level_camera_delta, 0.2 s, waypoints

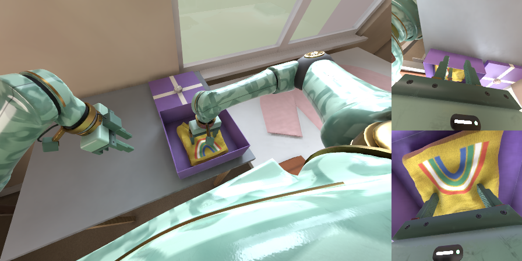R 35 498 273, 1 100 0, -94 1 -35, 92. L -206 353 179, 25 96 10, -36 -1 93, 36. Base. Head -25 58. Camera 534, 0 85 53, 100 0 0

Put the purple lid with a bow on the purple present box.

R500485500500500500492 L500500500 B500500500
